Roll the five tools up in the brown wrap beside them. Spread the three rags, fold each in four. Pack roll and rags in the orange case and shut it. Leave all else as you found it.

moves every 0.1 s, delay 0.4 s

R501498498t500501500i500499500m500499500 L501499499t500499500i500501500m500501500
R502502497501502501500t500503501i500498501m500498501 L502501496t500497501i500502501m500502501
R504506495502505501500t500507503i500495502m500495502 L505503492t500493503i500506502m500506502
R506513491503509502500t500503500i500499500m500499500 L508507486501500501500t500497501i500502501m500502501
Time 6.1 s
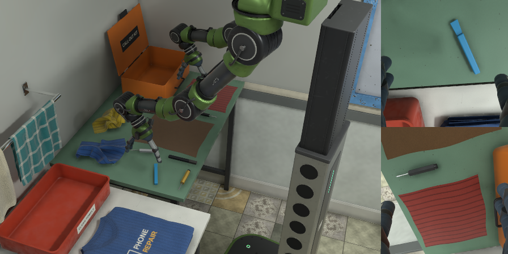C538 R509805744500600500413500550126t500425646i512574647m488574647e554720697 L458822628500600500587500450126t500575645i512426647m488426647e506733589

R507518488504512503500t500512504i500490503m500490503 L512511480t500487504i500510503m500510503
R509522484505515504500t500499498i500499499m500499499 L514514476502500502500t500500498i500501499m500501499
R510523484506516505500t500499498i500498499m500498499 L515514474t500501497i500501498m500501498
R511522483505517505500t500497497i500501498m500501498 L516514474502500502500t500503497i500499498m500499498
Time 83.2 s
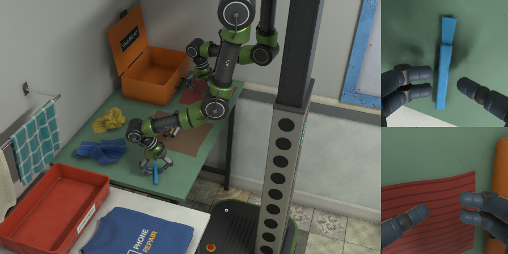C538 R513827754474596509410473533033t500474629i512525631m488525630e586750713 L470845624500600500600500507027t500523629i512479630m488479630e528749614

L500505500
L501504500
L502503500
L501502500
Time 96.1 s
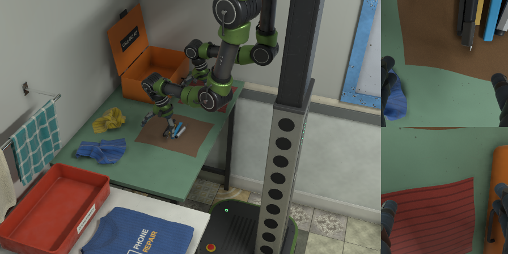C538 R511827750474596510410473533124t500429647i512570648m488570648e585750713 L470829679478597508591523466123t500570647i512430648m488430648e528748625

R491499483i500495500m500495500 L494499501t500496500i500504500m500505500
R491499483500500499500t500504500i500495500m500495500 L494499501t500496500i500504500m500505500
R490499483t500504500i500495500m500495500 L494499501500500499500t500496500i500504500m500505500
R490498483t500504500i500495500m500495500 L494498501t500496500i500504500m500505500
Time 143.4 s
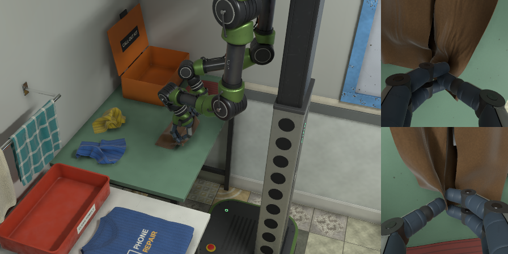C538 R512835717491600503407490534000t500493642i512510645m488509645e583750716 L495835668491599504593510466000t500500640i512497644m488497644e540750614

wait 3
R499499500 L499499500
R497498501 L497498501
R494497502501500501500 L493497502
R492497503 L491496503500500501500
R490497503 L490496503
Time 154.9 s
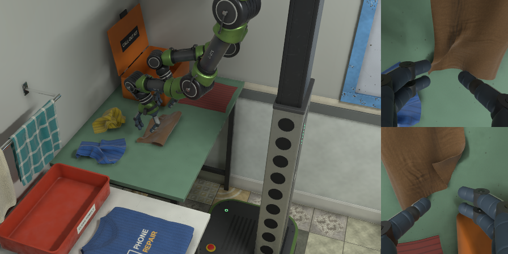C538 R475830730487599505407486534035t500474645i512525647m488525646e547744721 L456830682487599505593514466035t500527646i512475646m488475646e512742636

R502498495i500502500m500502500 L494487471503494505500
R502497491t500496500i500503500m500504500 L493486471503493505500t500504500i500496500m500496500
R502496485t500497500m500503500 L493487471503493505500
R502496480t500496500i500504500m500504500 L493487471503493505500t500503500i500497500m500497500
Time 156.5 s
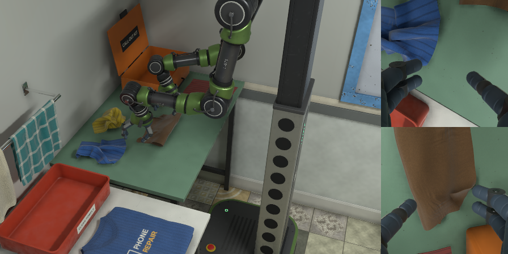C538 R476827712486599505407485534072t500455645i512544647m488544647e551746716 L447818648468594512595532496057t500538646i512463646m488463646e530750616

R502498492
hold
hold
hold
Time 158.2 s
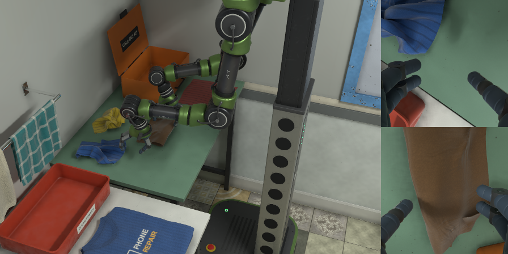C538 R477834702486599505407485534082t500450645i512549647m488549647e552756713 L445826640465593513593535502059t500539646i512462646m488462646e533760614

R501503501499500498500t500499500i500502500m500502500
R501506501499500497500
R500507502498500496500t500498500m500502500
R500508501498500495500
R500507501498500495500
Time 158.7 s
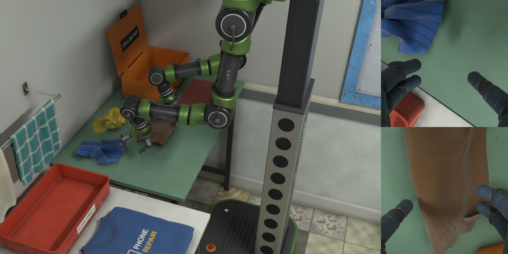C538 R477835702486599505407485534082t500450645i512549647m488549647e552756713 L445826640465593513593535502059t500539646i512462646m488462646e533760614

R500507501
R501506501499500498500
R501506501
R501505500500500499500
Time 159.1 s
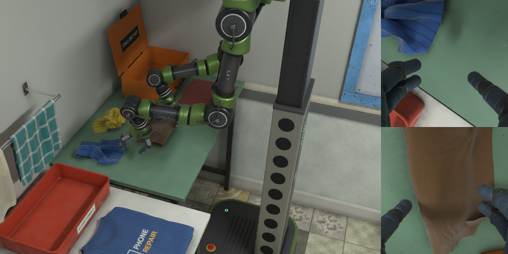C538 R477837702491600503407490534085t500448645i512550647m488551647e548755713 L445826640465593513593535502059t500539646i512462646m488462646e533760614

R502506500500500499500
R501505500500500499500
R501505500
R500505500500500499500
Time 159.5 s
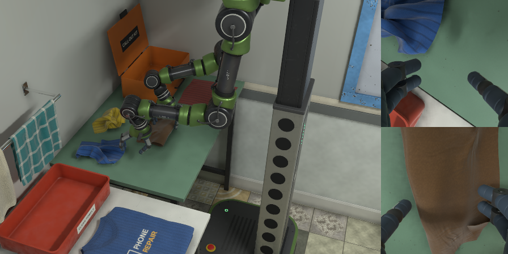C538 R476840702494600502406494535085t500448645i512550647m488551647e545753713 L445826640465593513593535502059t500539646i512462646m488462646e533760614

R501505500
R501505500499500499500
R501504501
R501503501
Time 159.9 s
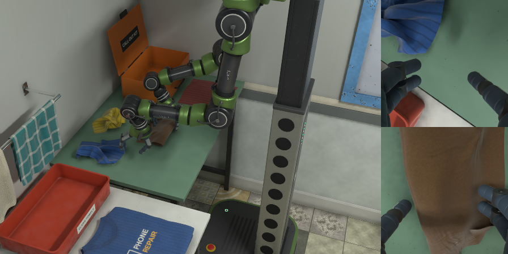C538 R477842702495600502406495535085t500448645i512550647m488551647e543753713 L445826640465593513593535502059t500539646i512462646m488462646e533760614

hold
hold
hold
hold
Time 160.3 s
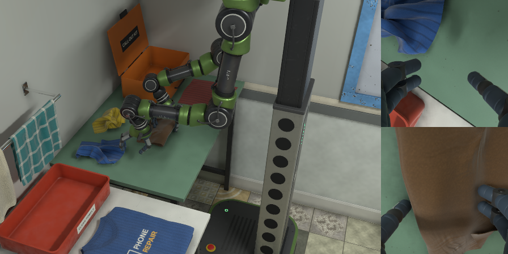C538 R477844702497600501406496535085t500448645i512550647m488551647e541752713 L445826640465593513593535502059t500539646i512462646m488462646e533760614

Rt500505500i500497500m500496500
Rt500512500i500489500m500488500
Rt500512500m500488500
Rt500512500i500489500m500488500
Rt500511500i500488500m500489500
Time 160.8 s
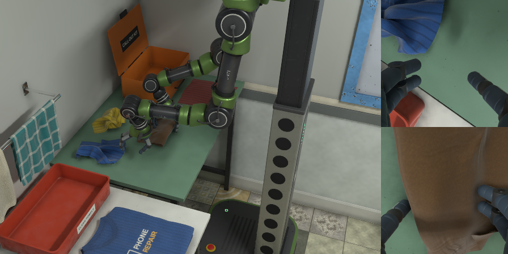C538 R477844702497600501406496535085t500448645i512550647m488551647e541752713 L445826640465593513593535502059t500539646i512462646m488462646e533760614

Rt500503500i500498500m500498500
Rt500507499i500495499m500495499
Rt500510498i500493498m500492498
Rm500492499
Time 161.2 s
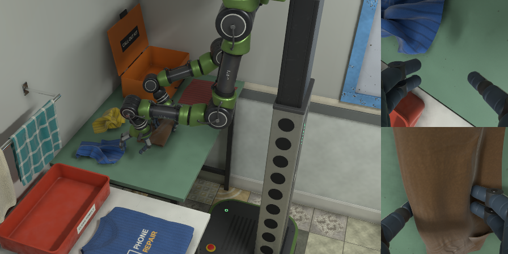C538 R477844702497600501406496535062t500461645i512540647m488539647e541752713 L445826640465593513593535502059t500539646i512462646m488462646e533760614

Rt500508498i500493499m500493499
Rm500494500
Rt500504500i500495500m500495500
Rt500503500i500496500m500496500
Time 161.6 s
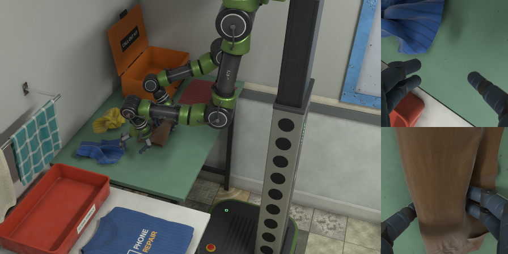C538 R477844702496600501406496535046t500469645i512533646m488532646e541752713 L445826640465593513593535502059t500539646i512462646m488462646e533760614

Rt500502500i500497500m500497500
R501500500t500502500
Rt500501500i500498500m500498500
hold
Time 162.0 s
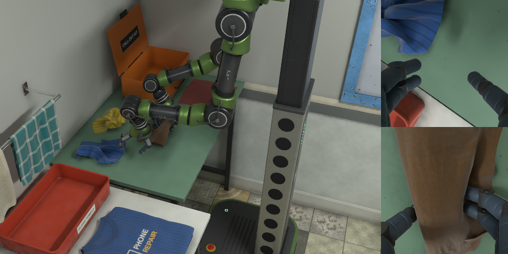C538 R477844702496600501406496535042t500471644i512530646m488530646e541752713 L445826640465593513593535502059t500539646i512462646m488462646e533760614

Rt500501500i500499500
Rm500499500
Rt500502500i500498500m500498500
Rt500506499i500495499m500495499
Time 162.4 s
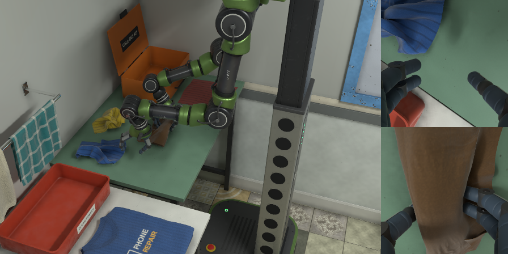C538 R477844702496600501406496535042t500471645i512530646m488530647e541752713 L445826640465593513593535502059t500539646i512462646m488462646e533760614

Rt500508498i500493498m500493498
Rt500508498m500492498
Rt500508498i500493499
R501499500m500493499
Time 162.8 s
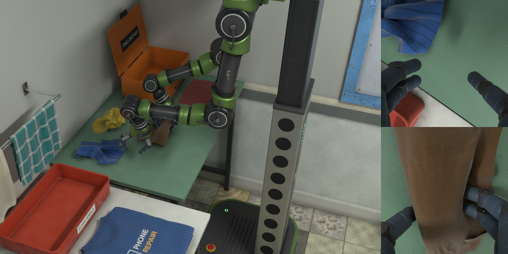C538 R477844702496600501406496535043t500471645i512531647m488530647e541752713 L445826640465593513593535502059t500539646i512462646m488462646e533760614

hold
hold
R501498500t500509498i500492498m500492498
R501496500t500510498i500491498m500491498
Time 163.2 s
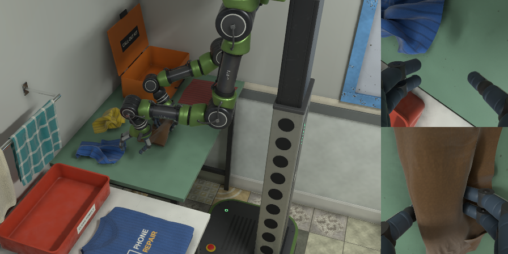C538 R477844702496600501406496535041t500471645i512530646m488529646e541752713 L445826640465593513593535502059t500539646i512462646m488462646e533760614

R501493500501500501500
R502492500
R501491500501500502500t500510498i500492499
R501491501t500509498i500493499m500492499
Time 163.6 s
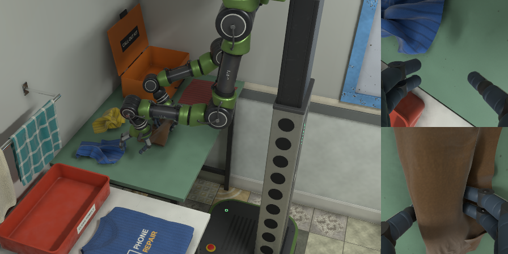C538 R476844702496600501406496535040t500472645i512530646m488529646e541752713 L445826640465593513593535502059t500539646i512462646m488462646e533760614

R500491501500500502500t500508498i500493499m500493499
R500490501500500502500t500503500i500497500m500496500
R501490500501500502500t500501500m500498500
R501490500501500502500
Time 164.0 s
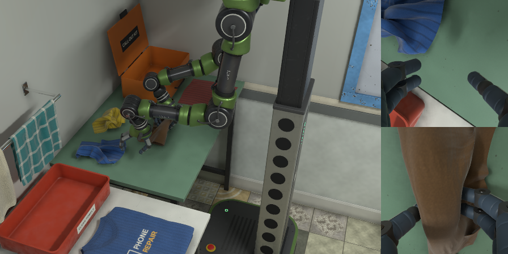C538 R477842702495600502406495535030t500478644i512524645m488524645e543753713 L445826640465593513593535502059t500539646i512462646m488462646e533760614

R501489500501500503500t500502500i500498500m500498500
R500488501501500504500t500500501i500499500m500499500
R500487501501500504500i500500501
R500487502501500504500m500500501
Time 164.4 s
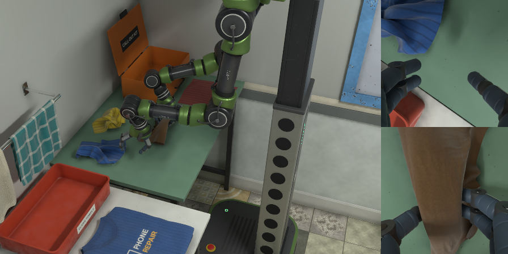C538 R476839703493600502406493535022t500481644i512521645m488520645e546754713 L445826640465593513594535502059t500539646i512462646m488462646e533760614

R500487502502500504500t500499501
R500488502502500504500
R500487501502500504500t500495501i500503501m500504501
R499487501501500504500i500503500m500504500
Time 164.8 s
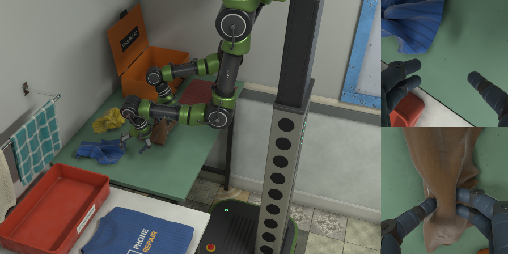C538 R476834703488599504407488534021t500481644i512520646m488519645e550755714 L445826640465593513593535502059t500539646i512462646m488462646e533760614

R500490501501500503500
Ri500501500
hold
hold
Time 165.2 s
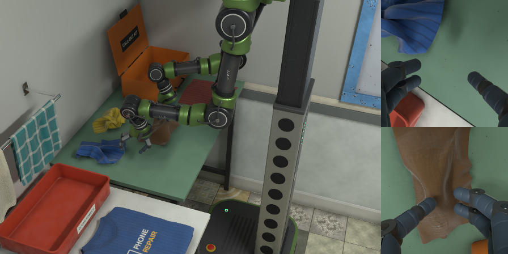C538 R475830703484599506408483534023t500480645i512520646m488520646e553756714 L445826640465593513593535502059t500539646i512462646m488462646e533760614

hold
hold
hold
hold
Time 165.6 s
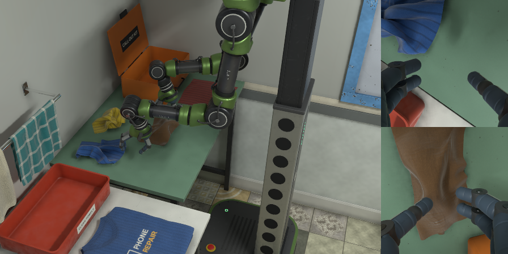C538 R475828704482598507408480534030t500476646i512523647m488523646e554757714 L445826640465593513593535502059t500539646i512462646m488462646e533760614

hold
hold
hold
hold
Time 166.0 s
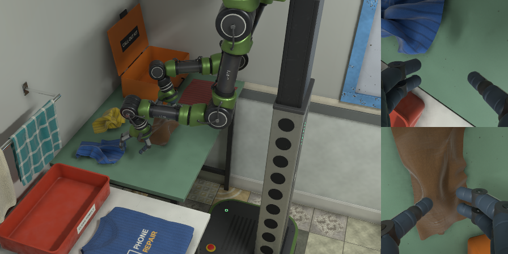C538 R475828704482598507408480534030t500476646i512523647m488523646e554757714 L445826640465593513593535502059t500539646i512462646m488462646e533760614

hold
hold
hold
hold
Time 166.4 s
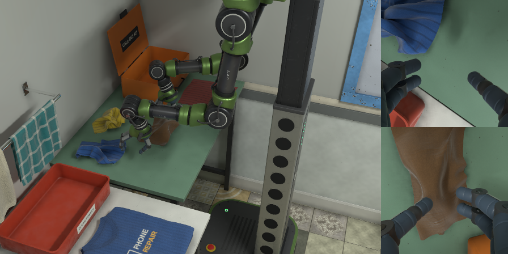C538 R475828704482598507408480534030t500476646i512523647m488523646e554757714 L445826640465593513593535502059t500539646i512462646m488462646e533760614

hold
hold
hold
hold
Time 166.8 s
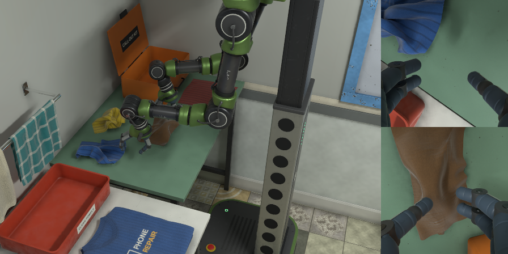C538 R475828704482598507408480534030t500476646i512523647m488523646e554757714 L445826640465593513593535502059t500539646i512462646m488462646e533760614

hold
hold
hold
hold
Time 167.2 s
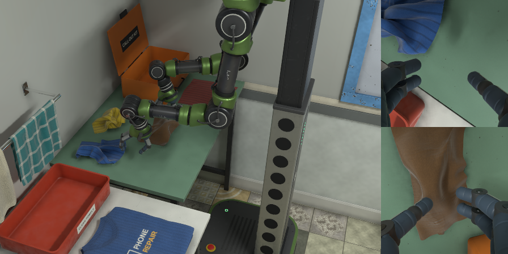C538 R475828704482598507408480534030t500476646i512523647m488523646e554757714 L445826640465593513593535502059t500539646i512462646m488462646e533760614

hold
hold
hold
hold
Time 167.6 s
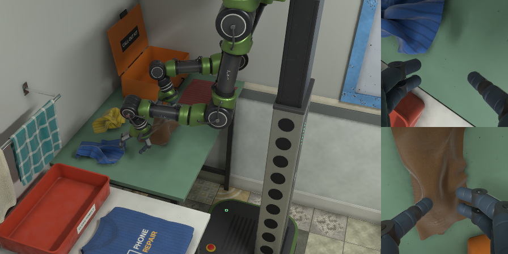C538 R475828704482598507408480534030t500476646i512523647m488523646e554757714 L445826640465593513593535502059t500539646i512462646m488462646e533760614

hold
R501500505t500499500i500501500m500501500 L502500506499502499500
R501501510500500499500t500497500i500502500m500502500 L504500512498504498500t500499500m500501500
R501503518 L506501521497506496500t500495499i500503500m500503500
R500504523499500499500t500497500i500503500m500503500 L507502527496508495500t500497500m500502500
R501505527499500498500 L507502531495509495500t500494500i500505500m500505500
R501505528t500497500i500504500m500504500 L508502532495510495500t500499500i500502500m500502500
R501505528500500498500 L509502532495510494500t500496500i500503500m500503500
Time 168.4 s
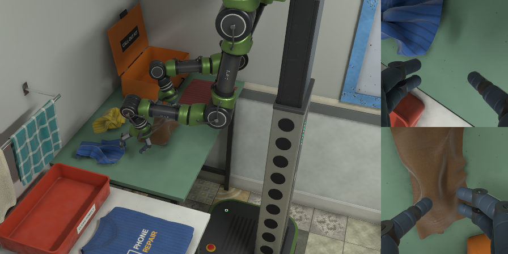C538 R475828705482598507408481534031t500475646i512524647m488524646e554757714 L445826642466593513594535499059t500539646i512462646m488462646e532760615

R500505527500500498500t500497500i500503500m500503500 L509502532495510494500t500499500i500501500m500501500
R500505525500500498500i500502500m500502500 L508503530495509494500t500501500
R500505523499500498500 L508504529496508495500t500501500i500501500m500501500
R500506518499500498500 L507504527497507496500
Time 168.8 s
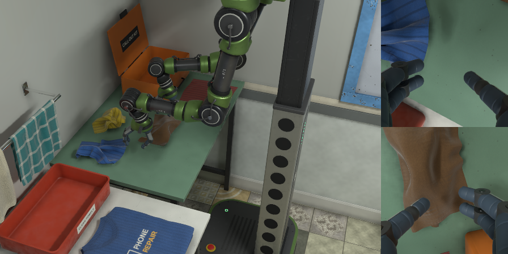C538 R475830714484599506408483534038t500472646i512527647m488527646e553756716 L448827652473596511595528488050t500534645i512466646m488466646e527759618

R500507513499500497500 L507504526498506497500
R500508507 L507505524498504497500t500496500i500503500m500503500
R500508504499500497500 L507505522499503498500t500498500i500502500m500502500
R500507502 L507506520499503498500t500495499i500504499m500504499
